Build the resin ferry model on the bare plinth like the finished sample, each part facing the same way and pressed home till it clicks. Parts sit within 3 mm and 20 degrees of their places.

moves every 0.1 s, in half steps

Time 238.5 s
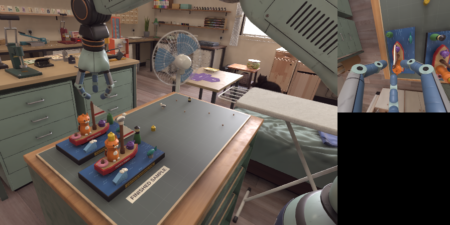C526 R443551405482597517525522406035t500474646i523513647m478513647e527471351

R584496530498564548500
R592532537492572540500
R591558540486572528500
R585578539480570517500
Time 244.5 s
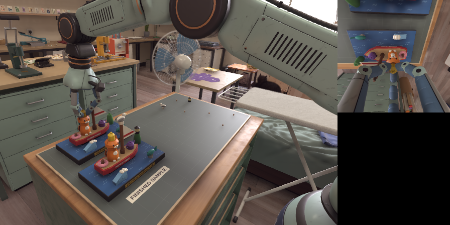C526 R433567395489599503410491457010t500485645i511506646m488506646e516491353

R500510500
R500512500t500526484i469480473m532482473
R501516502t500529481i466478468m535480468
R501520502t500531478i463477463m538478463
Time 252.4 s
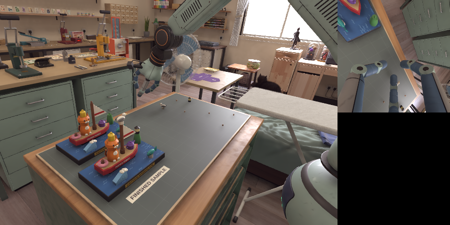C526 R474563446459586531510471595034t500474646i522513646m478513646e558462383

R545498544
R567506565496500495500
R579518578491500491500
R582526586490500490500
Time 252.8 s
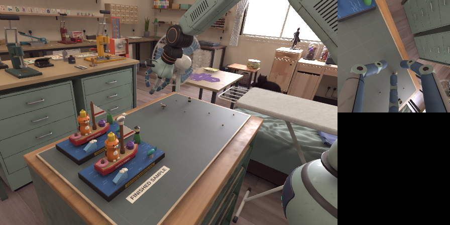C526 R488565459462588528509473596034t500474646i522513646m478513646e563463390

R582528589491500487500
R584532588489500485500
R584534588487500485500
R584536588488500484500
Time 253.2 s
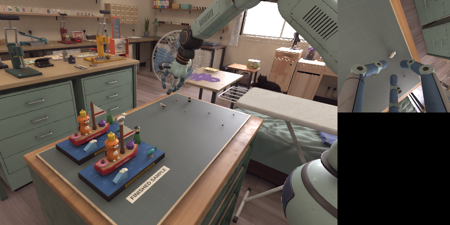C526 R506572478471594520506481598034t500474646i522513646m478513646e568472403

R584538588489500485500
R580538586489500485500
R578540584489500485500
R570538575492500489500
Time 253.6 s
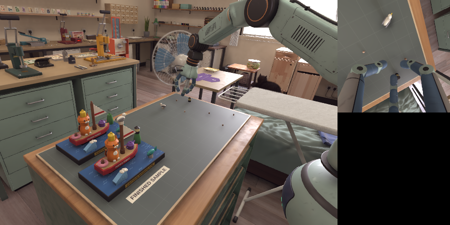C526 R524580496481598512504489599034t500474646i522513646m478513646e572489417

R559536564494500492500
R543532545
R528526529
R513514515
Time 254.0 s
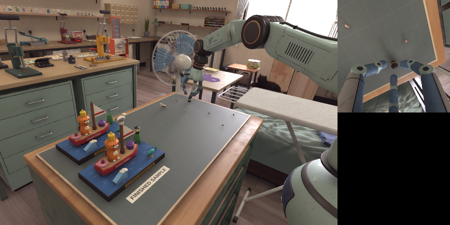C526 R534587507485598509504492600034t500474646i522513646m478513646e576503424

hold
hold
hold
hold
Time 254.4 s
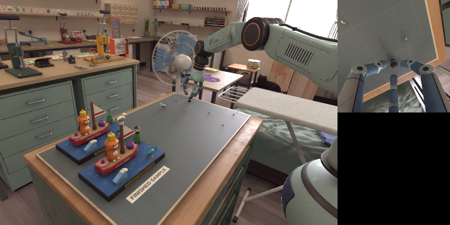C526 R535588507485598509504491600034t500474646i522513646m478513646e576504425

R498512504t500504500i497498500m504498500
R496524508500502500500
R496528505t500504500i496498500
R498526501t500504500i496498500m504498500
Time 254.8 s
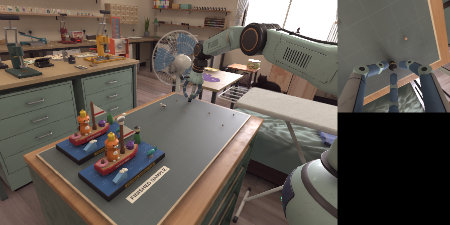C526 R534592508485598509505492600027t500478646i519511646m481511646e576508425

R498520501t500504500i496498500m504498500
R498514501t500504500i496498500m504498500
Rt500504500i496498500m504498500
Rt500504500i496497500m504498500
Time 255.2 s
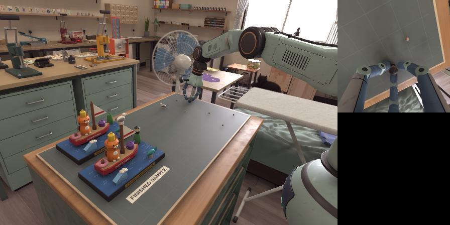C526 R534595508485598509505491600018t500483646i514509646m486509646e576510426

R500502500t500505500i496497500m504497500
Rt500505500i496497500m504497500
Rt500502499i497498498m503498498
Rt500505496i492496495m507495495
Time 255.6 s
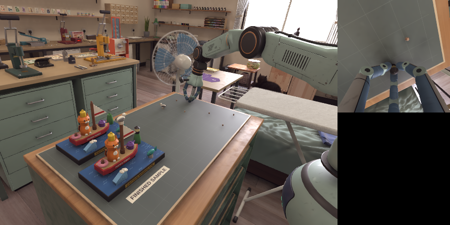C526 R534595508485598509505491600013t500485647i512507647m488508647e576510426

Rt500509494i488493492m512493492
hold
Rt500509496i490494494m511494494
hold
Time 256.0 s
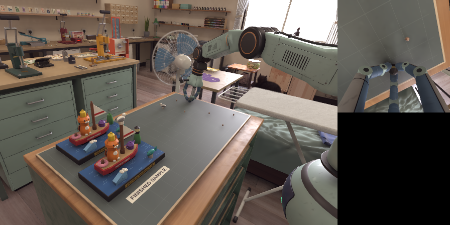C526 R534595508485598509505491600011t500486646i511506646m489507646e576510426

R499498498
R487484489
R472468476500498500500
R447464452499494498500
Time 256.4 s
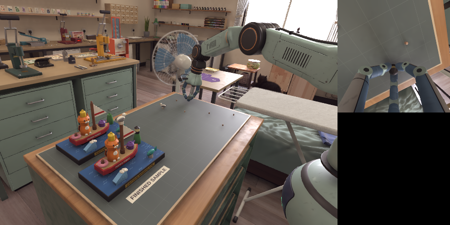C526 R531592506485598509504491600011t500486646i511506646m489507646e574506424

R425470431499492498500
R416476422499492498500
R414476419500492500500
R415478421500492500500
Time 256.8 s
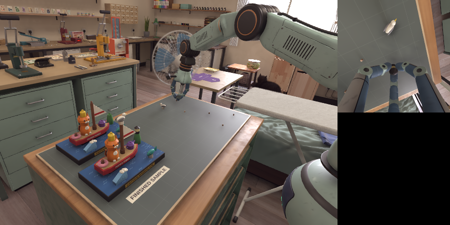C526 R514586490485599508498491600011t500486646i511506646m489507646e566494416

R413478418499490498500
R411480419499490498500m510493494
R412482420500492500500
R412482420500492500500
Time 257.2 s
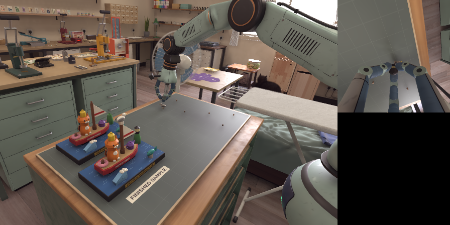C526 R495582472485599507491491599011t500486646i511506646m489507646e556489406

R414484419498492501500t500506498i494497497m506495497
R412484420498492501500
R411484419500490500500t500506497
R414488419499490498500m507495496
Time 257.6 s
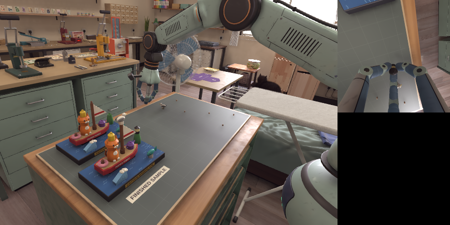C526 R476578454485599506485492598011t500486646i511507646m488507646e547489397

R412490420497492500500
R413492422498492501500
R415492424500492500500
R425496431500492500500
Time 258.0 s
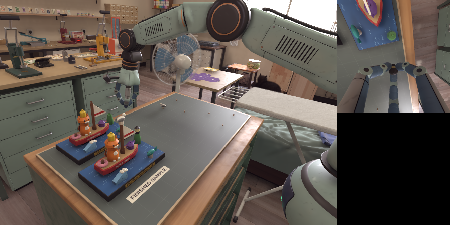C526 R457576437485599504479492597011t500486646i511507646m488507646e538496389

R435502441498492501500
R451506457
R465508469
R481504484
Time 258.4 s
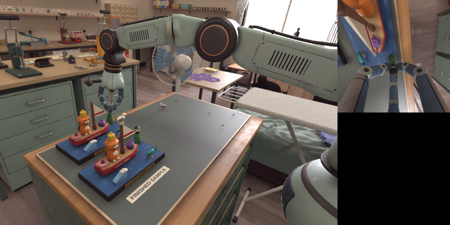C526 R446576426485599503475493597011t500486646i511507646m488507646e532508384

hold
hold
hold
hold
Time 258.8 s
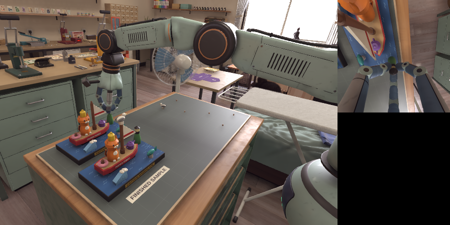C526 R445577426485599503475493597011t500486646i511507646m488507646e531509384

R502502503
R504504505
R502506503502498499500
R500508500i495496497
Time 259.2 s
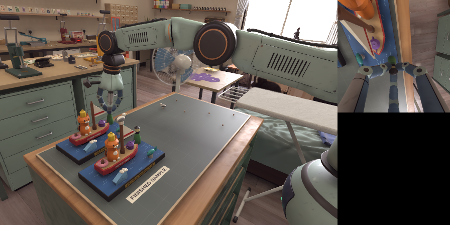C526 R445578426485599504475493596011t500486646i511507646m488507646e532509384

R499510498500500500500
R500510500
R501510502
R500510500
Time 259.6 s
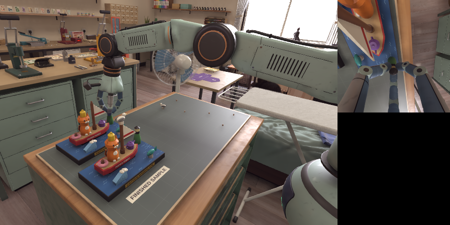C526 R445580426485599503475493597011t500486646i512506646m488507646e531510384

R500510500
R500510500t500507497i493496497m508495496
R500500500t500508497i491495496m510494495
Rt500508496i491494495
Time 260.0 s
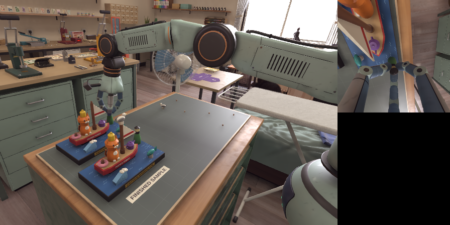C526 R445580426485599504475493597011t500486646i512506646m489507646e531510384

hold
Rt500508496
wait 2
Rt500509496i490494495m510493494
R499504498t500516491i481489488m519488487
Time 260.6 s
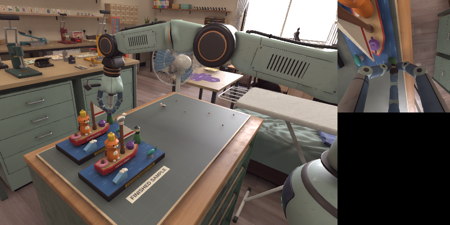C526 R445580426485599504475493597010t500486646i512506646m489507646e531510384

R499508498t500524485i472484478m527483477
R500512500t500527483i469482474m531481473
R500516500t500529480i466480469m533479469
R500518500t500532477i463479465m534477465
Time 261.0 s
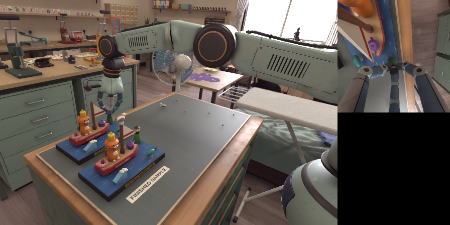C526 R445581426485599504475493597008t500487645i511506645m492508644e531510384

R500520500m533476466
R500522500
R500526500t500531478m532475466
R500530500i463479464m534477465
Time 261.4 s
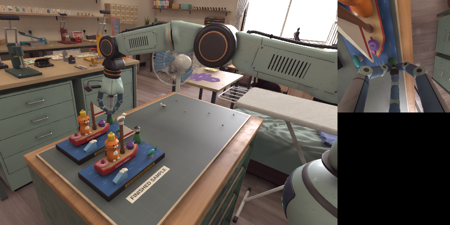C526 R445581426484599504475492596008t500488644i511506645m492508644e531510384

R500532500
R499536498
R499538498
hold
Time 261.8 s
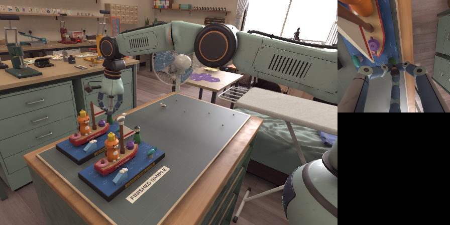C526 R446582426484599504475492596008t500489644i511507645m494510643e531510384

R497532500
hold
hold
R498510501
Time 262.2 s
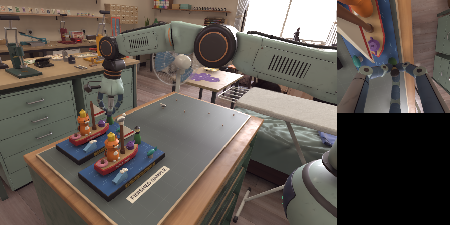C526 R446581426484599504475492597008t500489643i511507645m494510644e531510384

R498492501
R498488501
hold
hold
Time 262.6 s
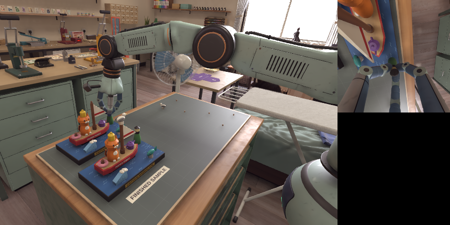C526 R445581426485599503475493597008t500488644i510507645m493510644e531510384

hold
R502500499500500500500i464478465
hold
hold
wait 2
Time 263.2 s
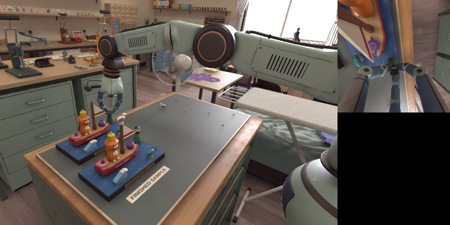C526 R445581426485599503475493597008t500488644i510507645m493510644e531510384

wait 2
R500500500
Rt500523486i473482478m525481478
Rt500507497i491494495m508494495
Rt500499500i501501500m499501500
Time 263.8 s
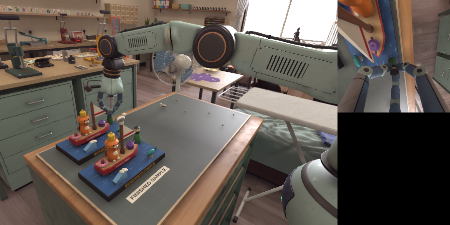C526 R445581426485599503475493597009t500487645i511507645m493510644e531510384

Rt500497500i502502500m498502500
Rt500497499i502502499m498502499
hold
hold
Rt500499501i502501501m496500501
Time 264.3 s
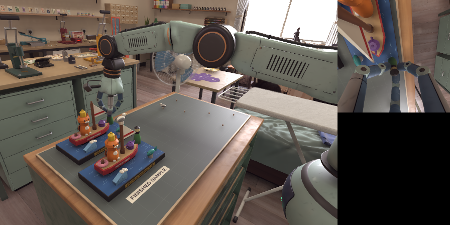C526 R445581426485599503475493597016t500484644i514510645m490512644e531510384

R500500500t500497502i504501502m494499502
Rt500497502m494499502
Rt500497501m495499502
Ri502500500
hold
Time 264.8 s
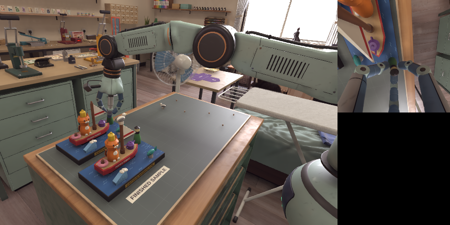C526 R445581426485599503475493597024t500480646i517510647m483511646e531510384

R502494503t500493500i506503500m494503500
R516472515m494503500
R530456530502496503500
R539464541511480509500
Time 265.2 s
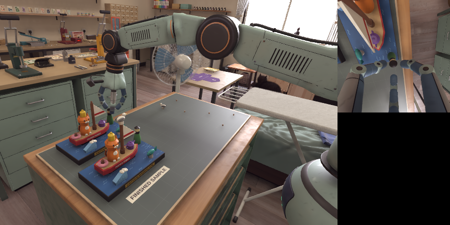C526 R448576429484599504474492596036t500473646i522513646m478513647e534503386

R547482545519464513500i501501500
R553492546532446516500
R557498548543430515500
R558502549549418506500
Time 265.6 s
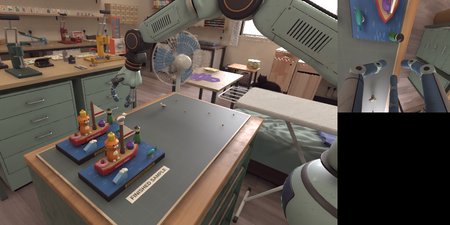C526 R459573440469593518443467575038t500473646i523514647m477513647e545480386

R557506550550414493500
R552508551547416483500
R552510551542416477500
R551512550539418472500
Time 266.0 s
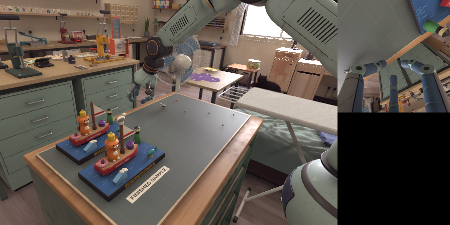C526 R471574452463588528410459512038t500473646i523514647m477513647e552473389

R548512549535420470500
R547512547534420468500
R544512547529422469500
R544514547519422469500
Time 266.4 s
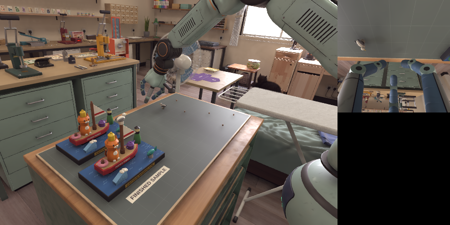C526 R481577462466589530415484450038t500473646i523514647m477513647e555474394

R543514545509424469500
R541514547496422471500
R540516548484422472500
R536518546477432479500
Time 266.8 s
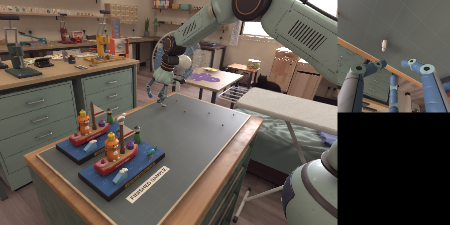C526 R490580472475596511455499411038t500473646i523514647m477513647e558485405

R531518539476444488500
R530518530484466495500
R526520526493486498500
R517514517
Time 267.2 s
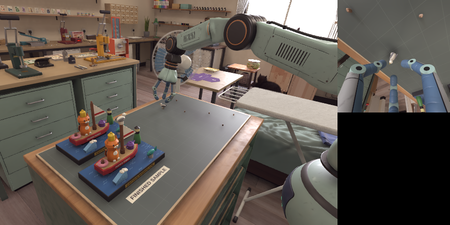C526 R497584479480598493481490402038t500473646i523514647m477513647e559504415

hold
hold
hold
R496514495500496500500t500504500i496497500m505497500
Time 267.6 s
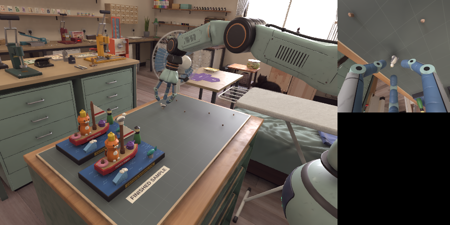C526 R498585480480598494481490402038t500473646i523514647m477513647e559505415

R495528494500490500500
R495534494t500504500i496497500
R496530498t500504501i496498500m505497500
R497522500t500504501i496498500m505497500
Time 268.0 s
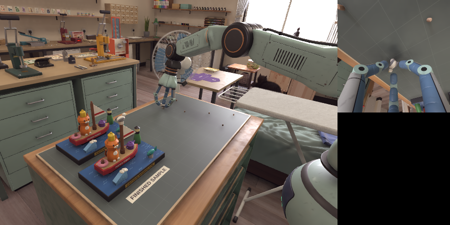C526 R497591479481598493485490402027t500478646i519511647m482510647e558509415

R499516498t500505500i496498500m505497500
Rt500506500i495498500m505497500
R500502500t500506500i495498500m505497500
Rt500505500i495497500m505497500
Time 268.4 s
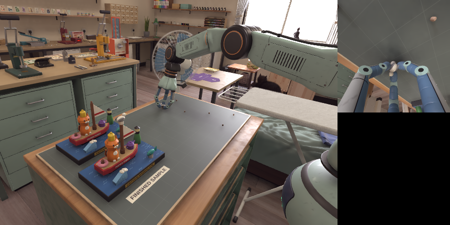C526 R497594479481598493485490402015t500484647i514509647m487507647e558510416

Rt500502499i499499499m502499499
Rt500504497i495496496m506497496
Rt500508496i491494495m509494494
Ri492495496
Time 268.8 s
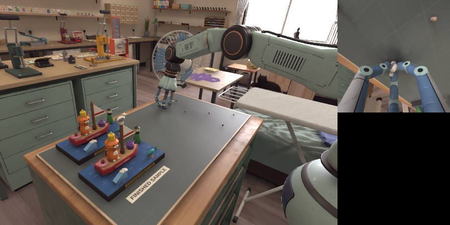C526 R497594479481598493485490402012t500485647i513508646m490507646e558510416

Rt500507497m507495496
Rm507494496
Ri494495497
R500496500
R495478494502508499500
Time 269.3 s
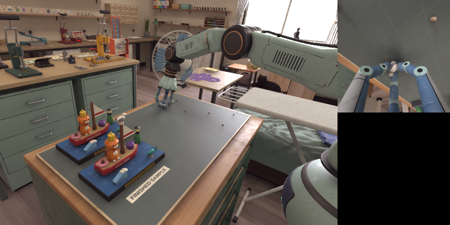C526 R497593479481598493485490402011t500485647i512508646m490507646e558510416

R488458484499520496500
R477446472499542491500
R470444462499562488500
R467440458501572487500
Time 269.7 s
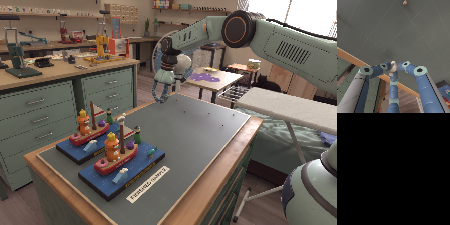C526 R492583473484599497456491411011t500485647i512508646m490507646e556499410

R467442458502576489500
R467442458503576490500m506493496
R467442458503578490500
R467442458505578494500
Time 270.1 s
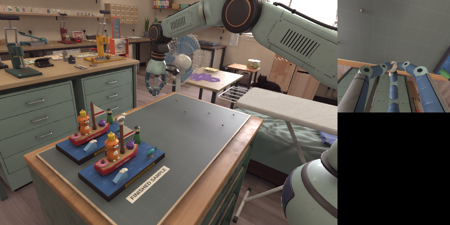C526 R485570464492600506414496449011t500485647i512508646m489506646e551490401

R464444457506578495500
R465444456508578497500
R467448458509578499500
R465450456513580501500
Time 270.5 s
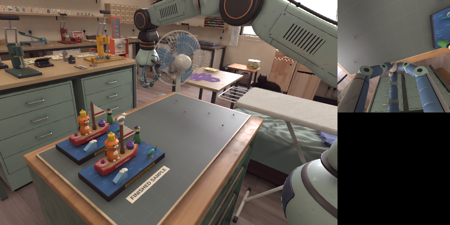C526 R478558455499599513400499504011t500485647i512508646m489506646e546486393

R464454457513578501500
R468464464511568502500i495495497
R475476469512560503500
R481488474510544503500
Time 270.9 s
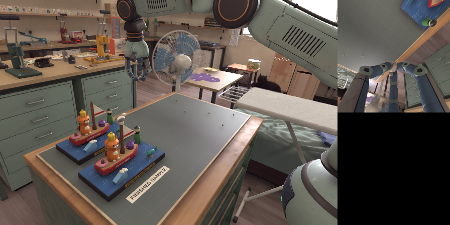C526 R472550447507598521416494554011t500485647i512507646m489506646e541487387

R485498479507528502500
R491502491504516502500
R496500498
hold
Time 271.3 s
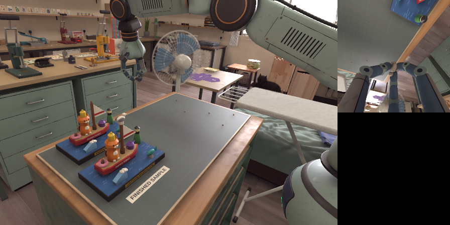C526 R470549444508597523424491565011t500485647i512507646m489506646e539489386

hold
B500502500
B500506500
B500513500
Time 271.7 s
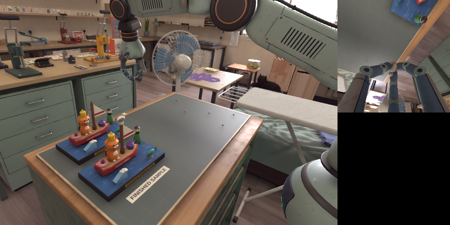C526 R469549443508597522424491565011t500485647i512507646m489506646e539489385

B500520500
Rt500508496i496495497m505493496 B500525500
B501529500
B501532500
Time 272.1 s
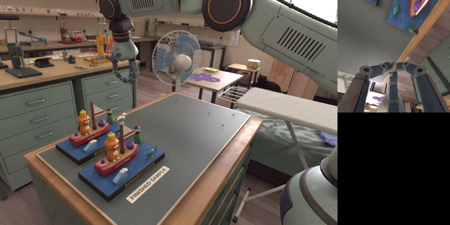C526 R463549435508597522424491564011t500485647i512507646m489506646e533489377

B501534500
B500535500
B500533500
B500530500
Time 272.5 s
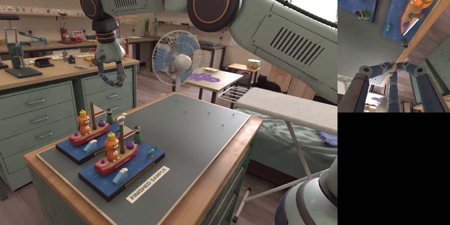C526 R454549423508597523424491564011t500485646i512507646m489506646e524489365

B500526500
B500521500
B501515500
B501508500
